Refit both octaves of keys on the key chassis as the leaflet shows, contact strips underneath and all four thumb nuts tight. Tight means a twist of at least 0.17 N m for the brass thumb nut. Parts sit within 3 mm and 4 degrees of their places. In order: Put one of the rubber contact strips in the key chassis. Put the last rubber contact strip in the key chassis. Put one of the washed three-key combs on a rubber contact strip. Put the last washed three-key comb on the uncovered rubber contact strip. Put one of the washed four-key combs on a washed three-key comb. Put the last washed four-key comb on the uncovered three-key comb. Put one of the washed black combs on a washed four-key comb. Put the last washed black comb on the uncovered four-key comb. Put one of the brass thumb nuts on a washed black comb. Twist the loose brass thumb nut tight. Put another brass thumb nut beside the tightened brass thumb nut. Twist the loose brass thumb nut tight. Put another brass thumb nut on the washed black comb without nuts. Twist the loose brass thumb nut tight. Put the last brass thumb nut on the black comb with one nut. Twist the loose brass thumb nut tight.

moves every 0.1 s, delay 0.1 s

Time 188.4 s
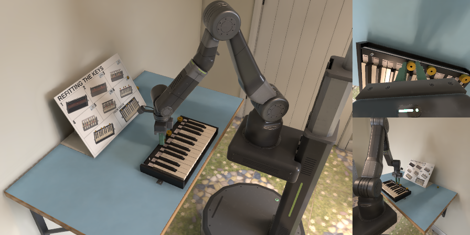C540 R481742501500600500522500598023e531605497

R502499501500561500500
R502499501500561500500
R502499501500561500500
R502499501500561500500
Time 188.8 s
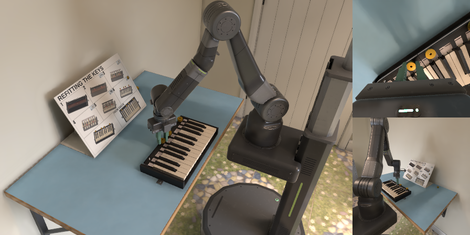C540 R481742501500600500590500543023e531605497

R502499501500561500500
R502499501500561500500
R502499501500561500500
R502499501500561500500
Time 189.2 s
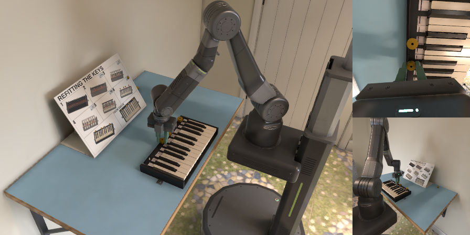C540 R481742501500600500590500457023e531605497

R502499501500557500514
R502499501500536500509
R502499501500514500500
R501499500500502500500
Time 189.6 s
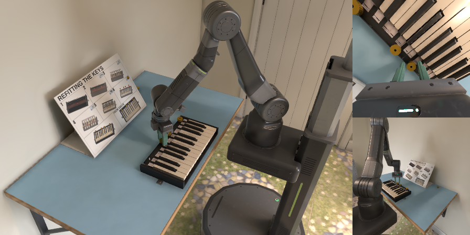C540 R482742502500600500545500411037e531605497

hold
hold
R501500501500496500500
R501500501500477500500
